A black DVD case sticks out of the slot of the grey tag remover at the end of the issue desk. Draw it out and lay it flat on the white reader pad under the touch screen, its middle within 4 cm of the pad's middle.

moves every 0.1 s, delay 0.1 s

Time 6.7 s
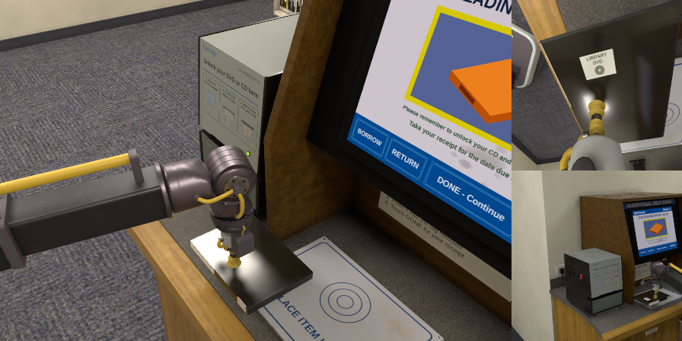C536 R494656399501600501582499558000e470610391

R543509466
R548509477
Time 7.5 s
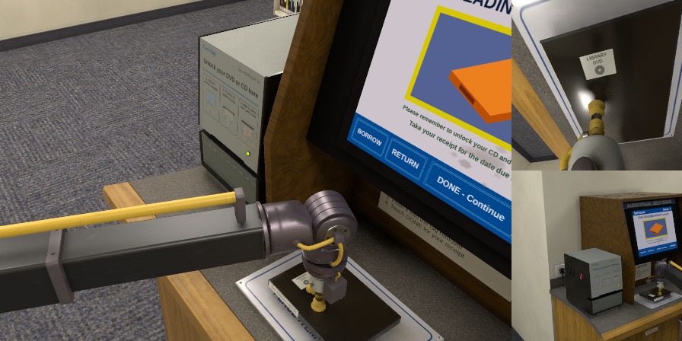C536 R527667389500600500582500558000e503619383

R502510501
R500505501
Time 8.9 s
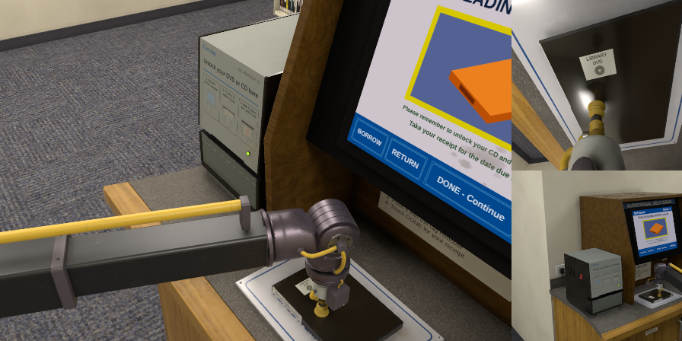C536 R527669389500600500582500558040e503620383

R496474500503500488500
R494469499504500484500
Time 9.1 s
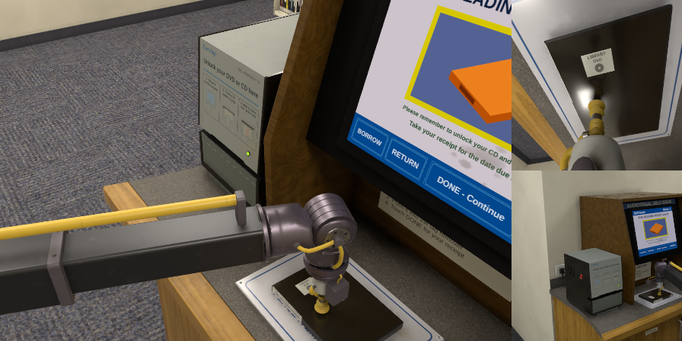C536 R527664389508600502581493558040e499616382

R492468498504500482500
R490470498504500481500
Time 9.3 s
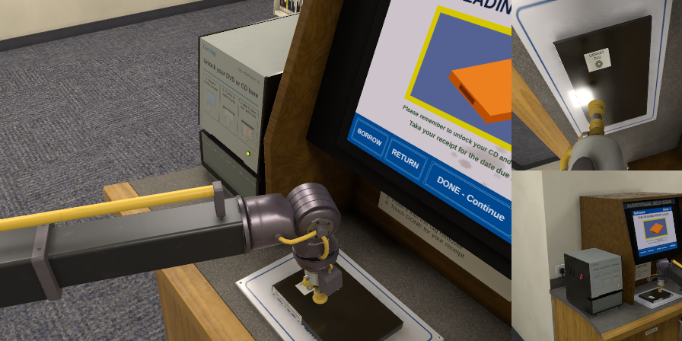C536 R525657389520598505580481557040e491611381

R487470497504500481500
R485472497504500481500
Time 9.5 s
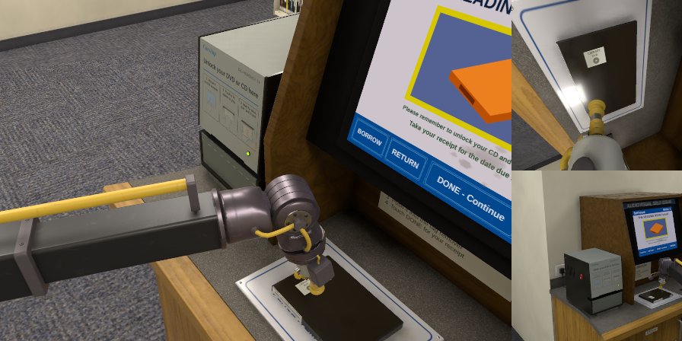C536 R523651388533594508576469556040e483608379

R484473496504500481500
R481475496504500481500
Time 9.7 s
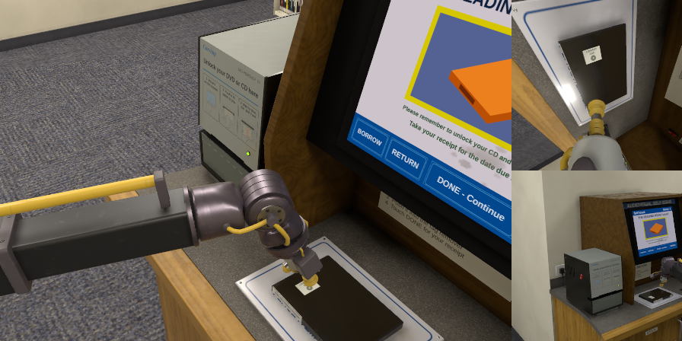C536 R520646387545589510571457555040e474605377

R479476495504500481500
R478478495504500481500
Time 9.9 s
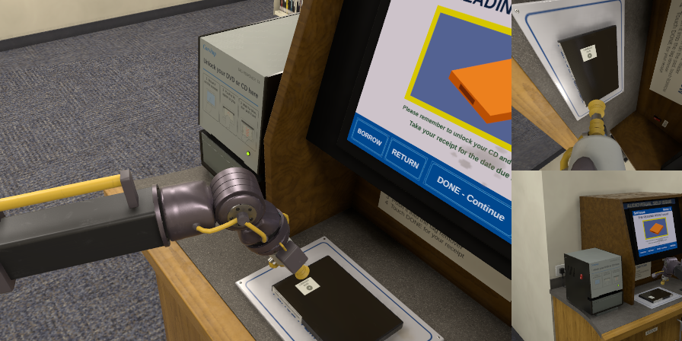C536 R515641386556582513565447554040e464604374

R477479495504500482500
R478483495504500484500
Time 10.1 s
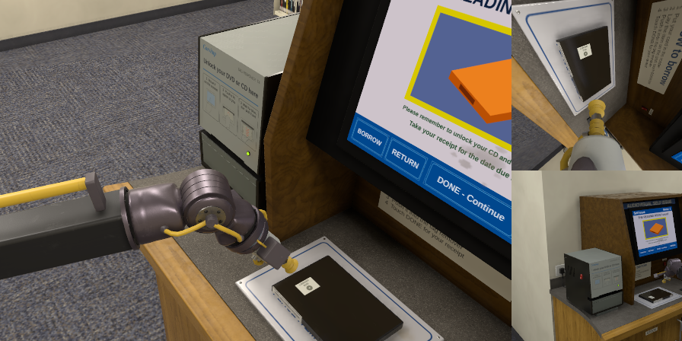C536 R511636385566573515558437552040e455604372

R482487496503500487500
R488492497502500491500
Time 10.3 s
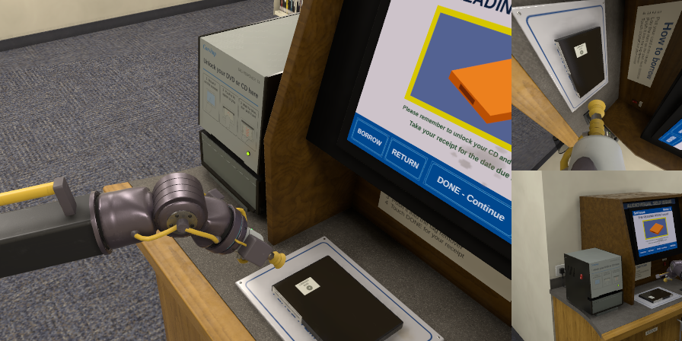C536 R507633384573566517551431551040e447604370

hold
hold
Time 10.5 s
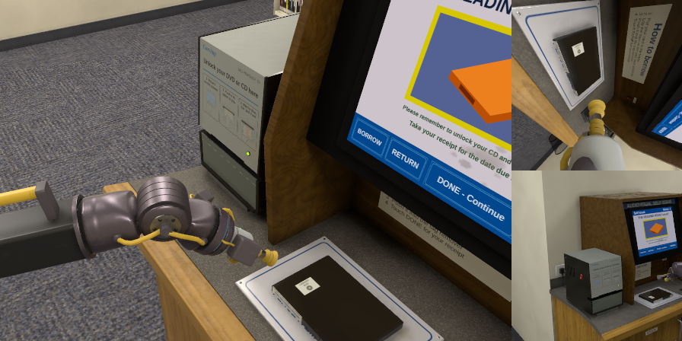C536 R505632384575563517549428550040e445605370

hold
hold
